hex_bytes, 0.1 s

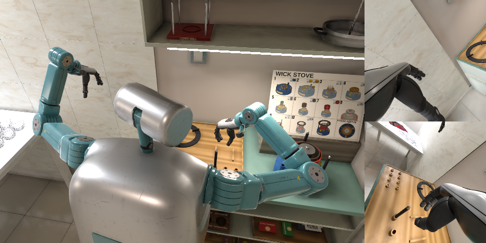R 167 740 793, 0 100 1, -72 -1 70, 28, tips 15 25 125, 24 68 126, 7 68 125. L -425 583 988, 0 100 0, -32 0 -95, 96, tips 15 12 123, 21 -106 124, 4 -106 125. Base. Camera 940, -1 62 78, 100 2 0

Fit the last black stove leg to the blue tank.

86283E8548077FE7CBB49800800800800800800800800800800800800800800800000800800800800800800800800800800800800
